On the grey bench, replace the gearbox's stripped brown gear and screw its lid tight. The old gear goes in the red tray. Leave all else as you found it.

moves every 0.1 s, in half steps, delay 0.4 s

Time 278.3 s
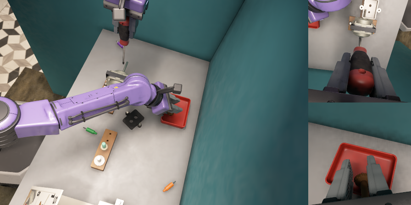C562 R548682338571570514519500402026e434628295 L499622361499600501405499531031e426573401

R496394496
R475398483500500502500
R453416464498500506500e489452408
R426452443498500508500e478462379
R411482427498500508500
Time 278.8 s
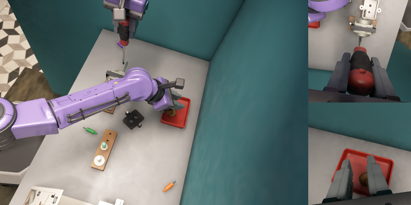C562 R548670338571569514519500402026e435622292 L499622361499600501405499531031e426573401

R401506419498500510500
R397516420498498510500
R397520422498498510500
R397522422498498510500
R397524420498500512500
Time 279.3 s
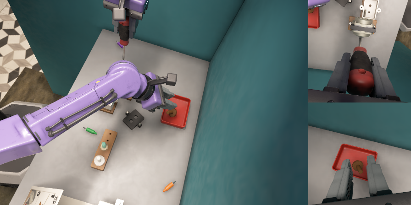C562 R533659326568572513519500402026e430613269 L499622361499600501405499531031e426572401

R397526420498500512500
R397528422498500512500
R399530422498500510500
R401532423498500510500
R405532427498500510500
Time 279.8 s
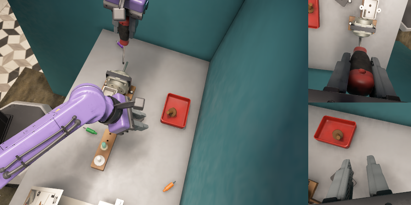C562 R511663310563577512519500402026e416612247 L499622361499600501405499531031e426572401

R420528439498498508500
R438520452498498506500
R463514471
R482508487498500504500
hold
